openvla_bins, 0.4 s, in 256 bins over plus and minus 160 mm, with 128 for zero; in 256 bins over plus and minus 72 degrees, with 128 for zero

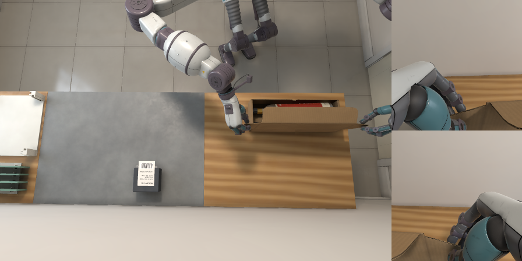R 216 -27 1072, 55 30 78, -19 95 -23, 8, tips 21 42 153, 34 69 155, 9 71 155. L 729 -24 1058, -52 28 81, -15 -96 24, 10, tips 22 -42 153, 34 -71 155, 9 -74 154. Base. Camera 1234, -2 -19 -98

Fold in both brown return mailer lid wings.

131 126 133 128 131 140 0 128 133 127 127 123 127 128 125 127 125 127 134 128 125 115 0 128 124 128 128 131 128 128 132 128 128 128 128
